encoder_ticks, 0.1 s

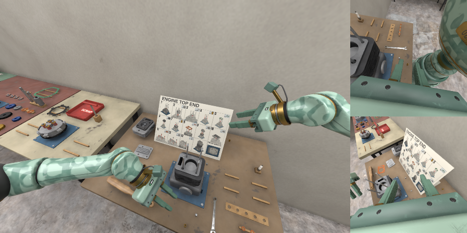R joints 65 72 -62 119 -107 51 -21, 493 -231 359, 51 57 -65, 76 -65 2, 60. L joints 58 42 -88 118 -102 55 -71, 274 15 187, -31 -68 -67, -90 44 -3, 28. Torso joints 388. Base. Head 0 41. Camera 133 0 692, 75 0 -66, 0 -100 0
2785,2867,1344,3401,829,2632,1806,60,2712,2524,1044,3386,885,2679,1241,28,388,0,0,2048,2049,2519

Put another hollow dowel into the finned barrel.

2785,2867,1345,3401,828,2633,1807,60,2691,2436,975,3323,814,2690,1231,28,387,0,0,2048,2049,2519
